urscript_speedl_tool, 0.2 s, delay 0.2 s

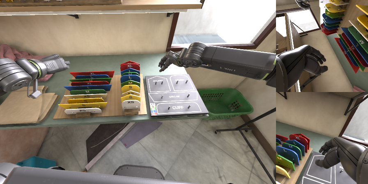R 122 368 463, -47 88 7, 6 -5 100, 24, tips 13 21 105, 18 58 106, 3 58 105, -10 58 102, -23 60 92. L -345 306 391, -46 53 72, -85 -2 -52, 13, tips 13 -27 104, 19 -52 105, 5 -52 105, -8 -34 55, -18 -33 50. Base. Head 4 51. Camera 583, 0 78 63, 100 0 0

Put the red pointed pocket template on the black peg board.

speedl(in_tool([-0.017, 0.006, -0.005, -0.04, 0.29, -0.01]), a=5) # right
rq_move(179) # right
set_thumb([0.000, 0.000, 0.000]) # right
set_index([0.000, 0.000, 0.000]) # right
set_middle([0.000, 0.000, 0.000]) # right
set_ring([0.000, 0.000, 0.000]) # right
set_little([0.000, 0.000, 0.000]) # right
speedl(in_tool([-0.009, -0.015, 0.008, 0.16, -0.55, 0.43]), a=5) # left
rq_move(210) # left
set_thumb([0.000, 0.000, 0.000]) # left
set_index([0.000, 0.000, 0.000]) # left
set_middle([0.000, 0.000, 0.000]) # left
set_ring([0.000, 0.000, 0.000]) # left
set_little([0.000, 0.000, 0.000]) # left
set_base([0.000, 0.000, 0.00])
set_head([0.00, 0.00])
